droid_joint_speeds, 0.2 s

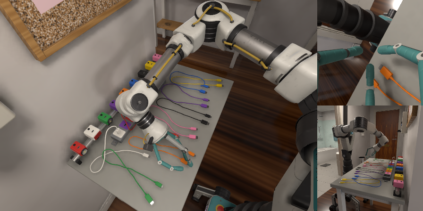R joints 104 29 -106 111 139 -82 78, 318 -23 71, -73 7 -68, 68 -7 -73, 30, tips 0 -21 199, 19 11 200, -19 11 199. Torso joints 277. Base. Camera 277 201 681, 32 -53 -79, -88 -47 -4

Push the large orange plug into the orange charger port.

[-0.04, 0.07, -0.04, -0.02, -0.06, -0.03, -0.08, 0.89, 0.000, 0.021, -0.005, -0.035, -0.023, -0.010, 0.028, -0.019, -0.010, 0.000, 0.000, 0.000, 0.00]
